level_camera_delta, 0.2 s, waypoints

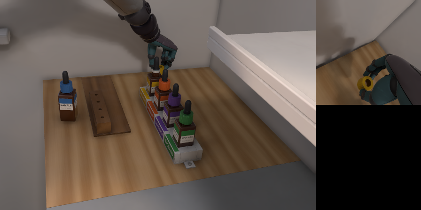R 35 468 983, 1 100 0, 76 0 65, 26, tips 15 27 124, 23 68 125, 6 68 125, -10 42 58, -22 41 52. Base. Camera 534, 4 53 85, 100 -7 0

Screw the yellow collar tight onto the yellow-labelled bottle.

R497441468500492501485t501507499i500498500m500497499r500500500l501500501 B500500500
